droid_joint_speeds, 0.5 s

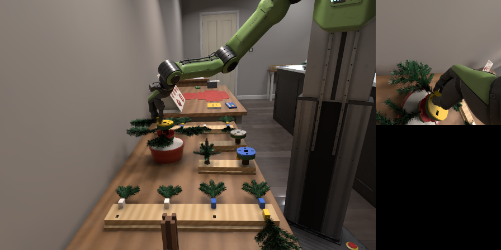R joints 13 40 73 -94 87, 405 -569 919, -10 -1 -99, -19 -98 3, 9, tips 15 34 124, 23 58 125, 6 58 125, -10 43 56. Torso joints 843. Base. Camera 985 59 1170, -74 -60 -32, -62 79 -5

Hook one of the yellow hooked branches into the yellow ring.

[-0.02, -0.01, -0.03, 0.06, 0.02, 1.00, -0.001, -0.004, 0.001, 0.000, 0.002, 0.000, 0.000, 0.000, 0.000, 0.000, 0.000, 0.000, 0.000, 0.000, 0.000, 0.000]
